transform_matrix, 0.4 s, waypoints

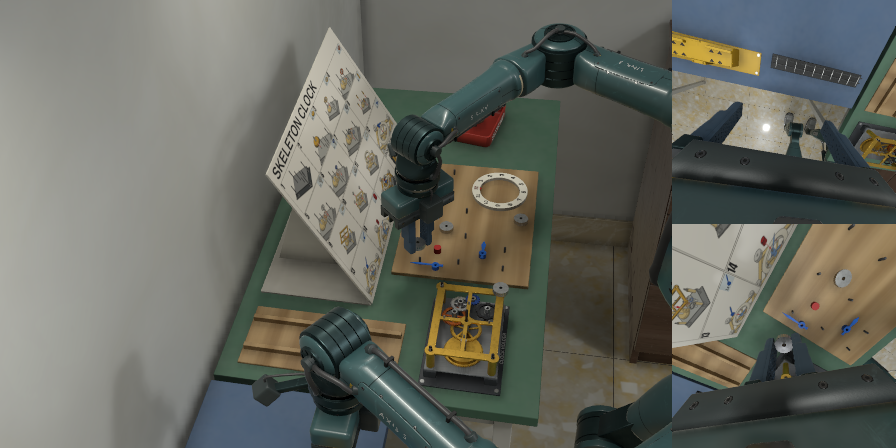R 505 -161 88, 0 -1 -100, -68 -73 0, 22. L 515 307 173, 0 0 -100, 0 -100 0, 110. Base. Camera 323 913 1139, 21 -70 -68, -97 -22 -7
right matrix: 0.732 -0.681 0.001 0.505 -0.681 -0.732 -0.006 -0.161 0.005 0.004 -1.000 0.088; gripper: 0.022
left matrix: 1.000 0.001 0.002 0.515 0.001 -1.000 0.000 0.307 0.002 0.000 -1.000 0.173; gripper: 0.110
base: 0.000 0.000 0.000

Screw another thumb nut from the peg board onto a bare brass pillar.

right matrix: 1.000 -0.016 0.000 0.481 -0.016 -1.000 -0.005 -0.065 0.000 0.005 -1.000 0.103; gripper: 0.000
left matrix: 1.000 0.001 0.001 0.515 0.001 -1.000 0.000 0.307 0.001 0.000 -1.000 0.173
base: -0.001 0.000 0.000
